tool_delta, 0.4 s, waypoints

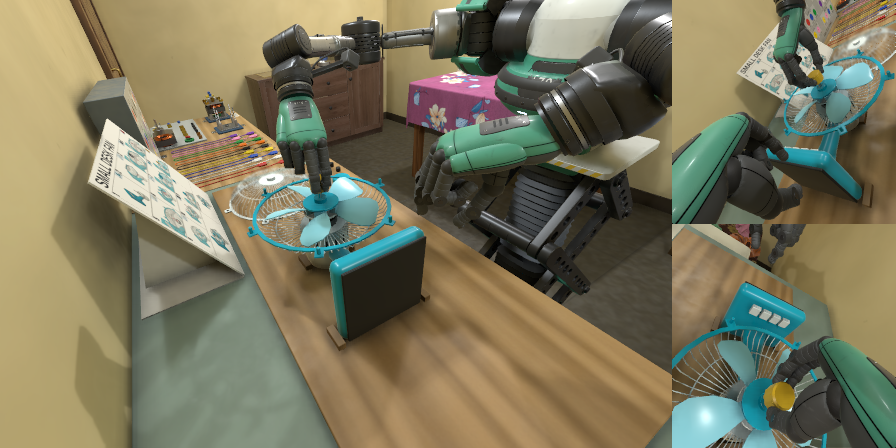R -52 240 484, 0 100 1, 17 1 -99, 23, tips 15 26 124, 24 63 125, 6 65 125, -10 43 56, -22 41 51. L 111 212 317, -24 97 10, 91 25 -33, 17, tips 15 -24 124, 15 -70 125, 6 -44 74, -10 -40 66, -22 -39 60. Base. Camera 1246, -5 57 82, 100 9 0

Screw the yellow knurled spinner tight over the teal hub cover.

R499499511500500502485t502517495i499492498m499491496r500500500l500500500 L500500499500500500499t500500500i500500500m500500500r500500500l500500500 B500500501
